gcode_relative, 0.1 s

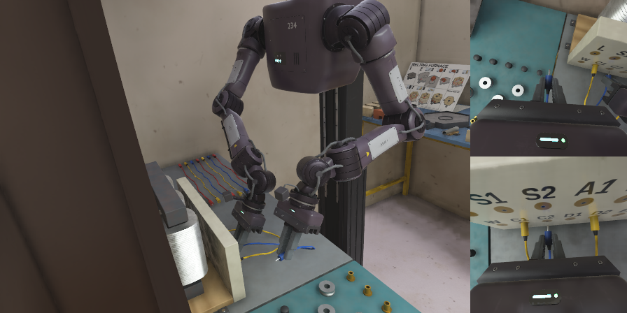R 467 113 883, 50 -6 -87, -12 -99 0, 13. L 437 304 965, 50 2 -87, 3 -100 0, 13. Base. Camera 812 794 1485, -45 -81 -38, -84 53 -12

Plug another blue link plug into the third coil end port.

T1 G91 G1 X2.3 Y0.4 Z0.0 A0.0 B0.0 C0.0 S0.0
T2 G91 G1 X0.0 Y0.0 Z0.0 A0.0 B0.0 C0.0 S0.0
